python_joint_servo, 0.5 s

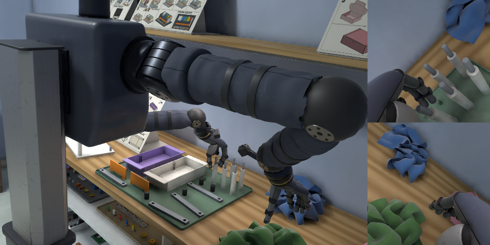R joints 54 95 -99 129 13 -42 87, 359 -403 152, 0 0 -100, 98 -19 0, 96, tips 15 -12 123, 21 106 124, 4 106 125, -13 107 122, -28 104 102. L joints 34 3 -49 77 8 -67 33, 578 -38 94, 0 0 -100, -96 29 0, 30, tips 15 -24 124, 23 -69 125, 6 -69 125, -10 -40 66, -21 -39 60. Torso joints 829. Base. Camera -450 -694 653, 74 60 -31, 65 -76 8
right.servo_j([0.944, 1.658, -1.720, 2.255, 0.232, -0.732, 1.523])
right.gripper.move(0.096)
right.move_thumb(0.015, -0.012, 0.123)
right.move_index(0.021, 0.106, 0.124)
right.move_middle(0.004, 0.106, 0.125)
right.move_ring(-0.013, 0.107, 0.122)
right.move_little(-0.028, 0.104, 0.102)
left.servo_j([0.595, 0.052, -0.862, 1.348, 0.132, -1.161, 0.581])
left.gripper.move(0.030)
left.move_thumb(0.015, -0.024, 0.124)
left.move_index(0.023, -0.069, 0.125)
left.move_middle(0.006, -0.069, 0.125)
left.move_ring(-0.010, -0.040, 0.066)
left.move_little(-0.021, -0.039, 0.060)
torso.move(0.829)
base.move(0.000, 0.000, 0.000)

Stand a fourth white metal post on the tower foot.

left.servo_j([0.571, 0.040, -0.871, 1.264, 0.105, -1.068, 0.589])
left.move_thumb(0.015, -0.025, 0.124)
left.move_little(-0.021, -0.039, 0.059)
